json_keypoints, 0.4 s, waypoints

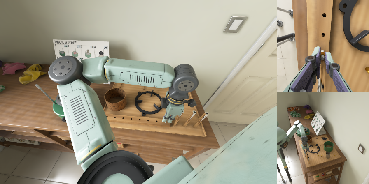R 373 -275 75, 0 0 -100, 85 -52 0, 10. Base. Head -28 46. Camera 227 -38 508, 61 -33 -72, -47 -88 0
{"arm": {"points": [372.3, -274.6, 194.8, 359.8, -267.3, 74.7, 385.3, -282.9, 74.8]}, "base": [0.0, 0.0, 0.000], "head": [-0.488, 0.804]}

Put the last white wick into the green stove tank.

{"arm": {"points": [395.1, -252.6, 264.8, 384.0, -246.3, 144.7, 407.0, -260.3, 144.8]}, "base": [-0.2, 0.0, 0.000]}
